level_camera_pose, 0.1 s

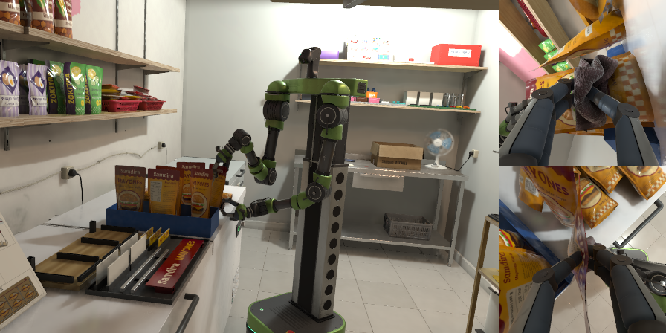R -143 397 2005, -29 91 31, 73 0 68, 0, tips 0 -7 147, 12 6 148, -12 7 148. L -121 561 2029, -94 -33 -4, -26 80 -54, 0, tips 0 11 145, 12 -8 148, -12 -6 147. Base. Camera 1477, 1 17 99, 100 -6 0
R464599751471591531573500568000t500500500i500500500m500500500 L470640757406467496474580446000t500500500i500500500m500500500 B500500500

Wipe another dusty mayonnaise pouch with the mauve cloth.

R465599751471591531573500568000t500524486i500481490m500481490 L471628755406467498473580446000t500479489i500521489m500519491
